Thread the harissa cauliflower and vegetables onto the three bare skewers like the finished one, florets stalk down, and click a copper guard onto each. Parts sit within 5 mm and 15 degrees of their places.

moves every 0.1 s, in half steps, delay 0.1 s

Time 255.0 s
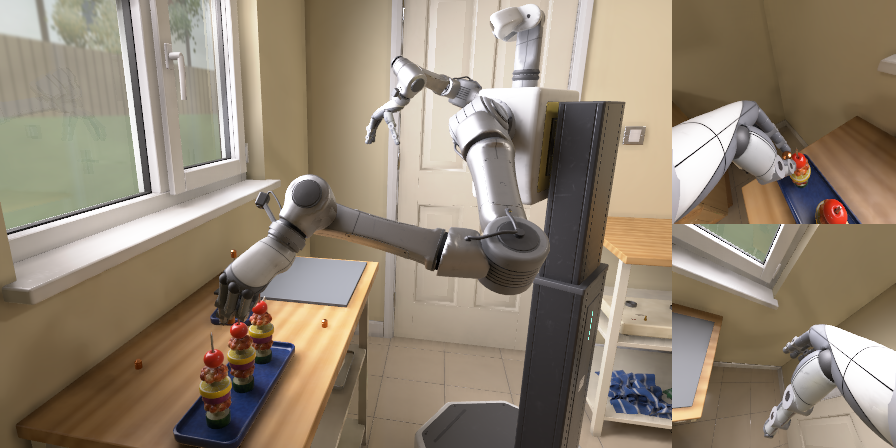C514 R541525643500600500427500569104t509490633i525612635m507613635r489613631e624484683 L454580415462591519543500590004t516466634i517439636m507452571r489455564e571557421

L474500490
L475500489
L481502491
L489504496
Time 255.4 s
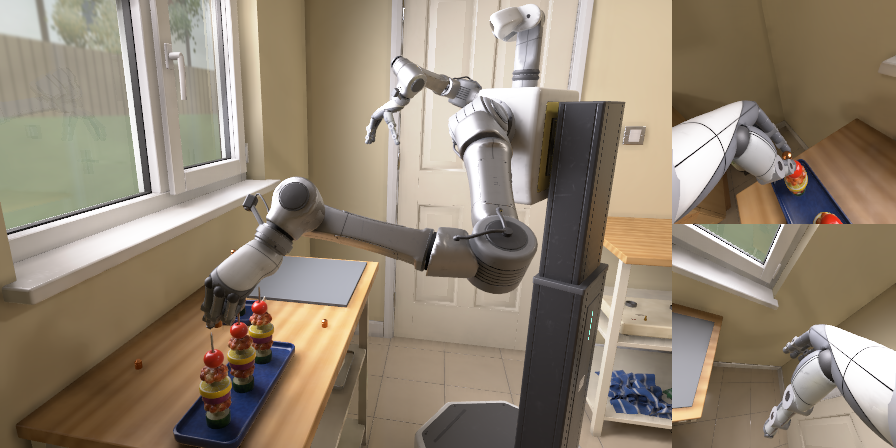C514 R540525643500600500427500569104t509490633i525612635m507613635r489613631e624484683 L448581413462591519544499590004t516466634i517439636m507452571r489455564e566556421

L497508497
L502512499
L503516501
L503516501
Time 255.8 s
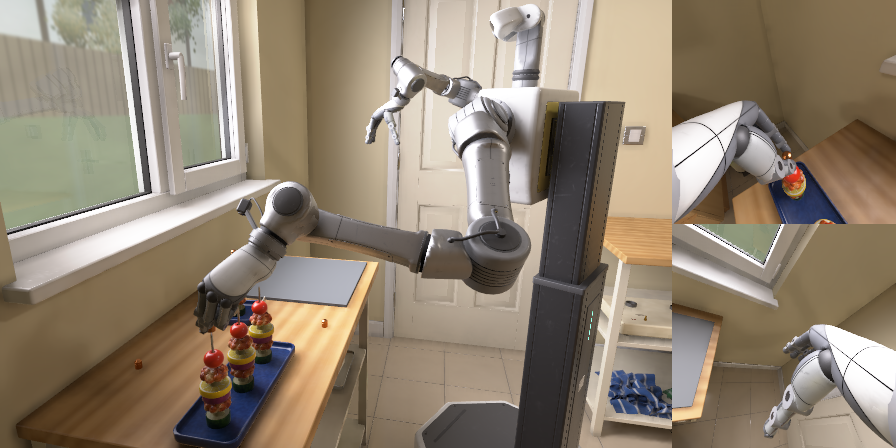C514 R541525643500600500427500569104t509490633i525612635m507613635r489613631e624484683 L446583412462591519544500590004t516466634i517439636m507452571r489455564e565557422

L503512501
hold
hold
hold
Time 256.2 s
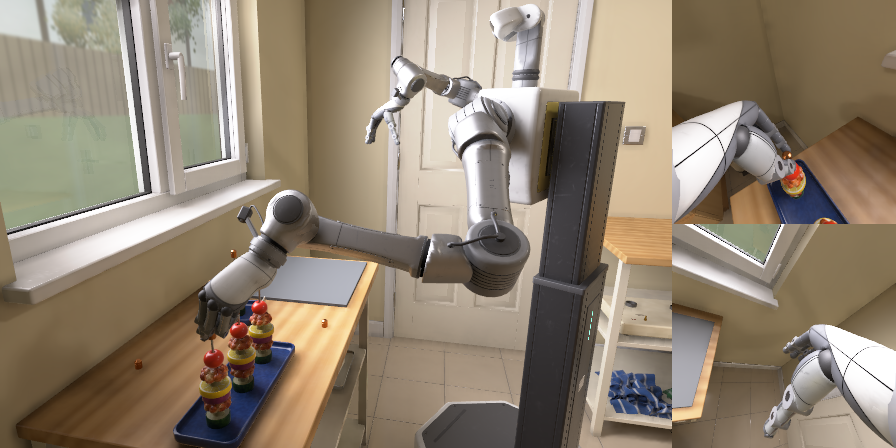C514 R540525643500600500427500569104t509490633i525612635m507613635r489613631e624484683 L446586412462591519544500590004t516466634i517439636m507452571r489455564e565559423

Lt500498499i500503499
L502498499t500501500i500501500
Li500499500
hold
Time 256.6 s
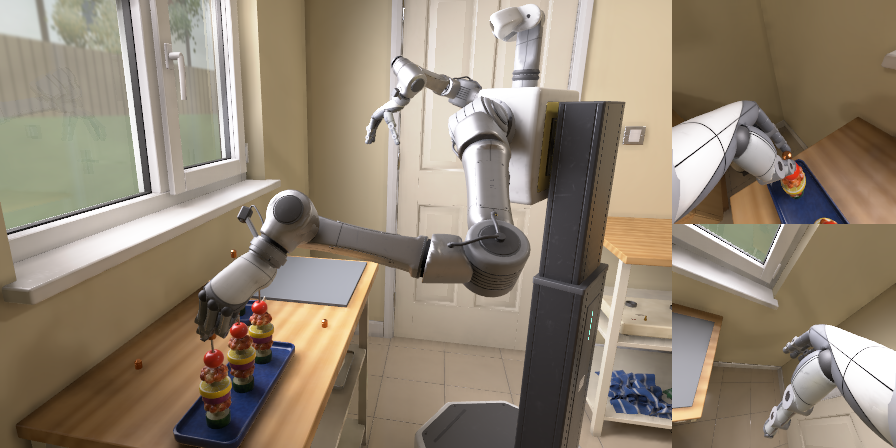C514 R541525643500600500427500569104t509490633i525612635m507613635r489613631e624484683 L446586412462591519543500590005t516467634i517439636m507452571r489455564e565559423

L504498500t500501500i500499500
Li500498500
Lt499505500i499494500
Lt499508500i499488499m500500502r500501504
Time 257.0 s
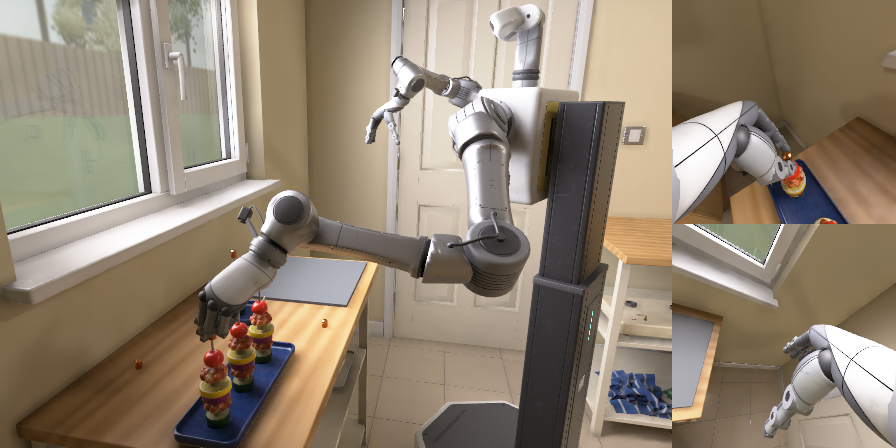C514 R541525643500600500428500569104t509490633i525612635m507613635r489613631e624484683 L447586412462591519543500590007t516468634i517438636m507452572r489455564e565559423

Lt499509500i499488500r500501505
Lt499505500m500500502r500501506
Lt500501500m500500502
Lt500499500m500500502
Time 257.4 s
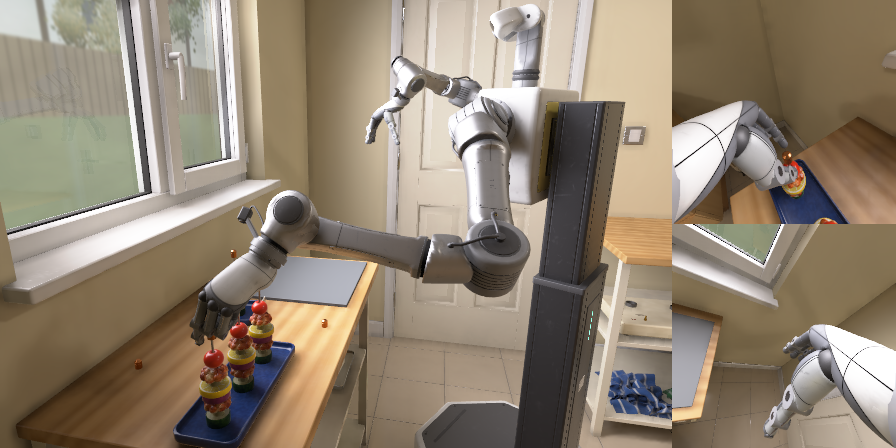C514 R541525643500600500427500569104t509490633i525612635m507613635r489613631e624484683 L447586412462591519543500590021t514476634i516425636m507452574r489456569e565559423

L503490501t500498500m500500502r500500501e498492495
L503478501m500500502e497488493
L493464508500498500500m500500502e482486495
L477450521500494500500m500500502e458484499
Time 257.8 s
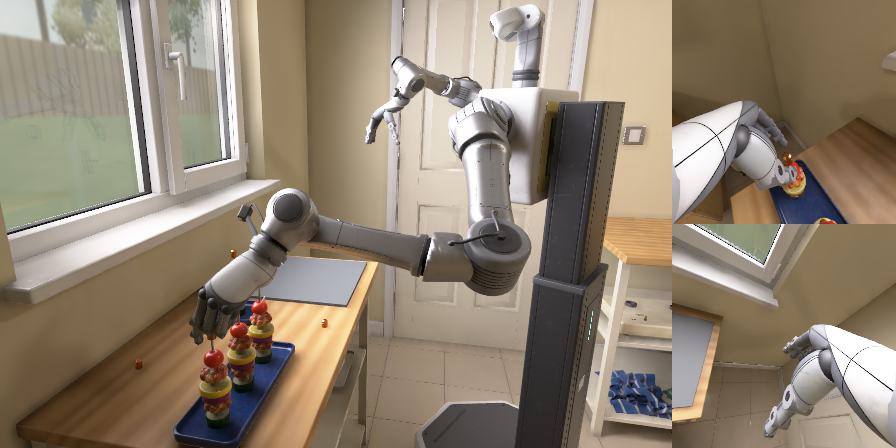C514 R540525643500600500427500569104t509490633i525612635m507613635r489613631e624484683 L447585412462591519543500590020t514475634i516424636m507453576r489456571e565558422

L455466542500488500500m500500502e435494512
L438506556500484500500m500500502e419512530
L428540565500484500500m500500502e413526546
L427556566498486501500m500500502e417530555
